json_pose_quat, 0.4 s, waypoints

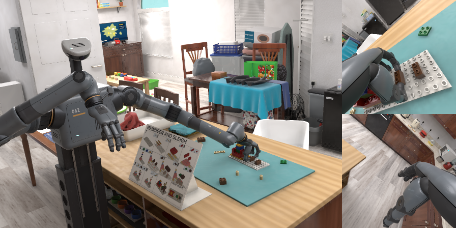R 495 -103 409, 0 0 -100, 100 0 0, 96, tips 17 -13 122, 29 106 123, 6 107 125, -18 107 121. L 433 734 28, 0 0 -100, 4 -100 0, 15, tips 18 -24 108, 26 -66 109, 6 -45 63, -14 -43 56. Base. Camera 1560 -650 862, -76 58 -30, 63 78 -8
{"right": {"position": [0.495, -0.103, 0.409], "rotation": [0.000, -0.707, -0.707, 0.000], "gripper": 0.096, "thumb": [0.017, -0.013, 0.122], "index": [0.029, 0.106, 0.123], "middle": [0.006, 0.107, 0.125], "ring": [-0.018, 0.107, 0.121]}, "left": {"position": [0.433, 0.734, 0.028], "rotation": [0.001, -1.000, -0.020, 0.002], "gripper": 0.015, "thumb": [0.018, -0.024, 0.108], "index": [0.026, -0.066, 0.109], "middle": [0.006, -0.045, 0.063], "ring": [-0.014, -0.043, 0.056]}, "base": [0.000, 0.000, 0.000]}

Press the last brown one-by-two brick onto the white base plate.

{"right": {"position": [0.495, -0.102, 0.408]}, "left": {"position": [0.433, 0.734, 0.024], "gripper": 0.000, "thumb": [0.021, -0.041, 0.102], "index": [0.025, -0.049, 0.100], "ring": [-0.013, -0.042, 0.056]}, "base": [-0.001, 0.000, 0.000]}
